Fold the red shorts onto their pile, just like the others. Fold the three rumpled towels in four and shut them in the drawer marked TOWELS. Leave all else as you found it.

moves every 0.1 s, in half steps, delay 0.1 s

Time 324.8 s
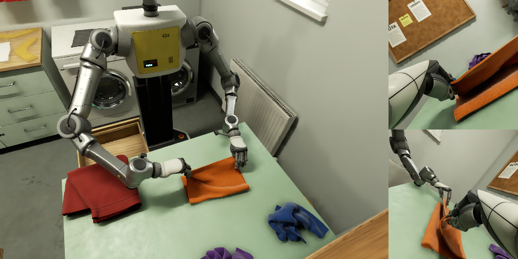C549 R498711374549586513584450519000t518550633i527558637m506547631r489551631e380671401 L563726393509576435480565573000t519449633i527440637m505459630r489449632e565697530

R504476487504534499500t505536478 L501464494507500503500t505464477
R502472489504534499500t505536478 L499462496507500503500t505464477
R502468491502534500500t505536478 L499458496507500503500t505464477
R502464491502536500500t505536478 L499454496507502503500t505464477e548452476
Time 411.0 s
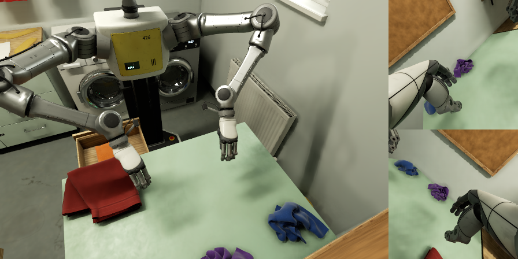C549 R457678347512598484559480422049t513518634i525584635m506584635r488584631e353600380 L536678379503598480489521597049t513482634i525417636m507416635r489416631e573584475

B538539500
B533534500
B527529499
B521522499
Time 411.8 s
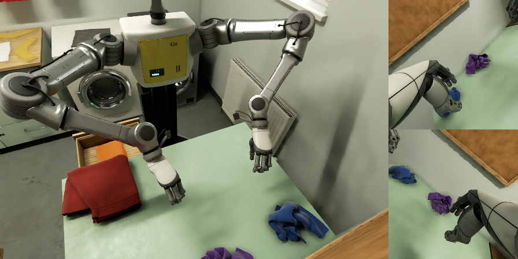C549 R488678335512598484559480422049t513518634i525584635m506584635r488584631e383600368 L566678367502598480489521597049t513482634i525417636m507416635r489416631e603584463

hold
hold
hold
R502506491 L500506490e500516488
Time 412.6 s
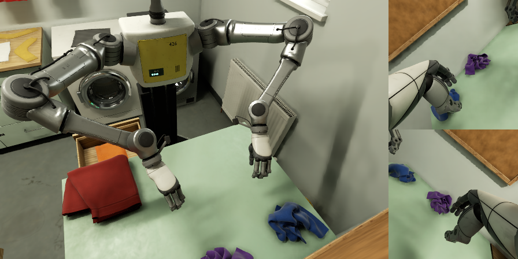C549 R487681331512598484559480422049t513518634i525584635m506584635r488584631e384601367 L566681362502598480490520598049t513482634i525417636m507416635r489416631e603588459

R502534447 L490534439
R502532447500496500500 L490534439502502500500
R502534447500496502500 L490534439502502500500
R502534447500496502500 L490532437502504500500
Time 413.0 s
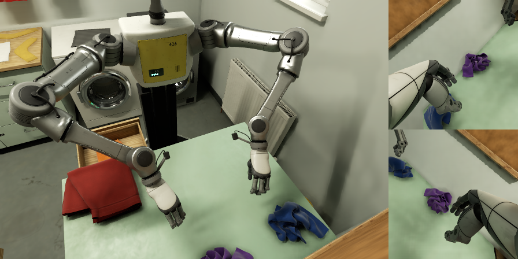C549 R488689319511598487562483424049t513518634i525584635m506584635r488584631e387606366 L563689348502599483492517598049t513482634i525417636m507416635r489416631e597594448

R504534446500496502500e537520491 L492532436
R502534447 L492534438500504500500
R504532446502498500500 L492534438e452536444
R502530449502496500500 L490530441500502500500e448532445
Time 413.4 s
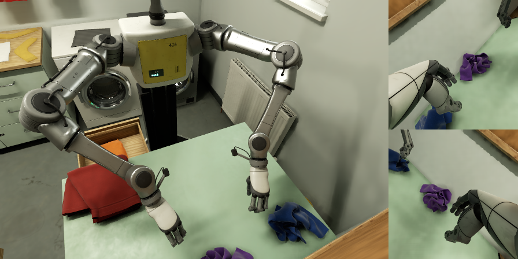C549 R488697307510599488564485425049t513518634i525584635m506584635r488584631e393610364 L561697334500599485495515599049t513482634i525417636m507416635r489416631e590601437

R501528455500496502500 L492526447502502500500e454538454
R499524465500498502500 L494522458502502500500e462538465
R501514475 L496516470e468526474
R502506487 L497506486
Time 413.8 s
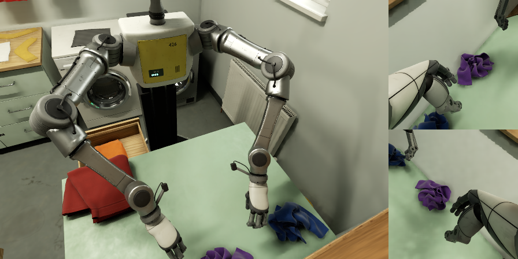C549 R489703298509599490566487426049t513518634i525584635m506584635r488584631e400613363 L560703323500599487496513599049t513482634i525417636m507416635r489416631e581607428

hold
hold
hold
hold
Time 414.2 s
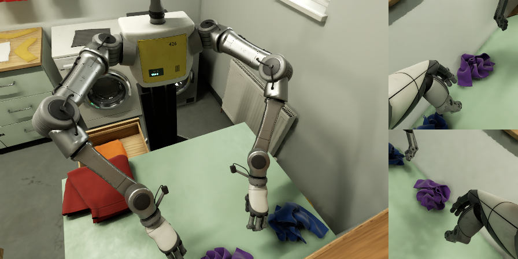C549 R489703296509599490566486426049t513518634i525584635m506584635r488584631e402614363 L559703322500599486496514599049t513482634i525417636m507416635r489416631e579608426

hold
L502500502
hold
L503498504
L501498504
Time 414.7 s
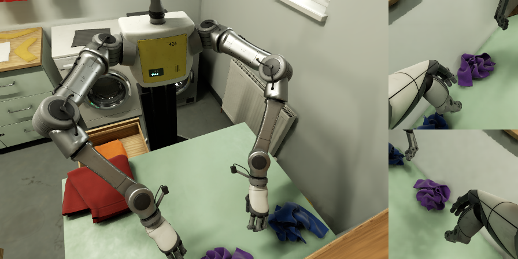C549 R489703296509599490566486426049t513518634i525584635m506584635r488584631e402614363 L560704322500599486496514599049t513482634i525417636m507416635r489416631e579608426

hold
hold
B503501500
B511502500
B522504500
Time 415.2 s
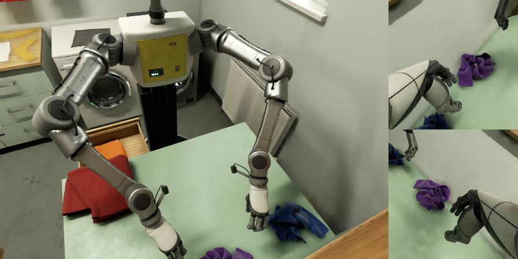C549 R489703296509599490566486426049t513518634i525584635m506584635r488584631e402614362 L560703322500599486496514599049t513482634i525417636m507416635r489416631e579608426

B531505501
B534505501
B531505500
B523504500
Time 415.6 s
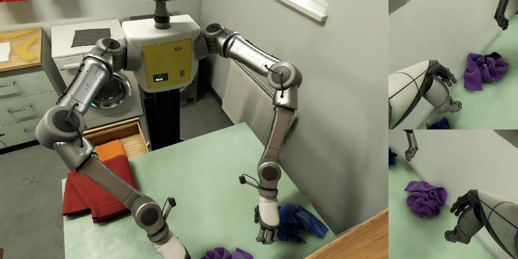C549 R497704284509599490566487426049t513518634i525584635m506584635r488584631e409614353 L568705310500599487496513599049t513482634i525417636m507416635r489416631e585609416

B512502500
hold
hold
hold
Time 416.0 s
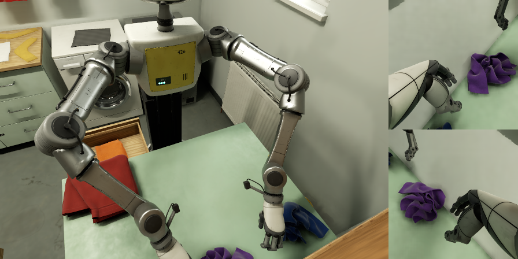C549 R499703281509599490566486426049t513518634i525584635m506584635r488584631e411614347 L570704307500599486496514599049t513482634i525417636m507416635r489416631e589608411

hold
hold
hold
hold
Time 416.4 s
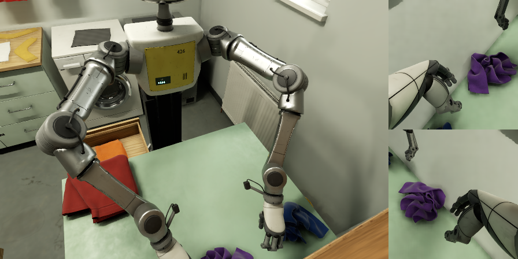C549 R499704281509599490566486426049t513518634i525584635m506584635r488584631e412614347 L570704307500599486496514599049t513482634i525417636m507416635r489416631e588609411

hold
hold
hold
R497496507502498500500 L493504497500498500500t501497500i500504500m500503500r500503500
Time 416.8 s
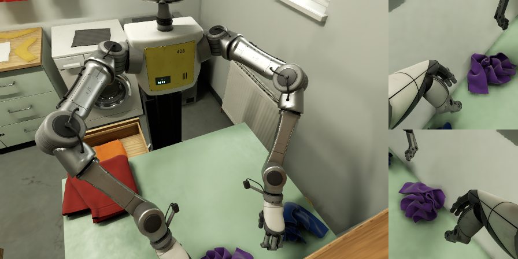C549 R499703281509599490566486426049t513518634i525584635m506584635r488584631e411614347 L569703307500599486496514599049t513482634i525417636m507416635r489416631e589608411

R494492511504498497500 L486508492500494500500t501495500i500506500m500505500r500505500
R489488516506496497500 L477514488502490500500t501495500i500506500m500505500r500505500
R484488522507494496500 L475520485502486500500t501496500i500505500m500505500r500505500
R482484524507492496500 L470526481502486500500t501496500m500505500r500505500
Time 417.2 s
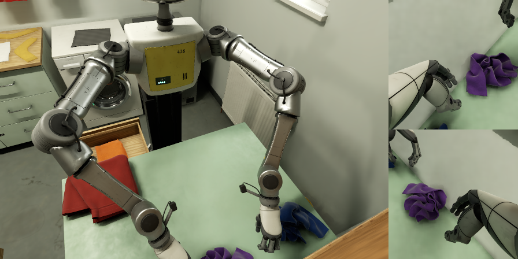C549 R497702283511599493568487427049t513518634i525584635m506584635r488584631e410613348 L566706305501599487491513599039t514477634i525423636m507421635r489421631e585609409

R483486528507492495500 L472530481502484500500t500499500m500501500e454538472
R485484527509492494500 L472530483502484500500t500492499i499506499m500502500r500502500e456544474
R485484529511492496500 L475532487502484500500t500499500i500501500e461552479
R485480529509492496500 L479532488502484500500t500497500i500501500e462554483
